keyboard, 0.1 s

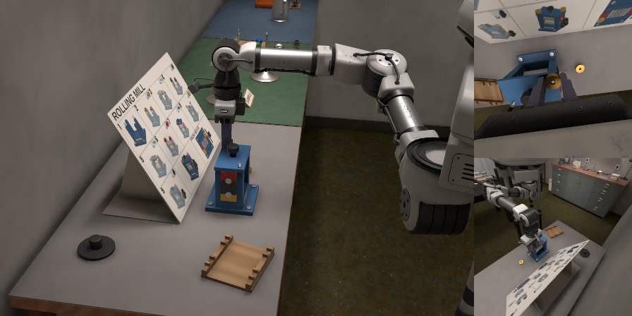R -19 642 1235, 0 100 0, 9 0 100, 29. Base. Camera 788, 1 49 87, 100 -1 0

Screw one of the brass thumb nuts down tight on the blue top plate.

> a1 f1 e12 x29
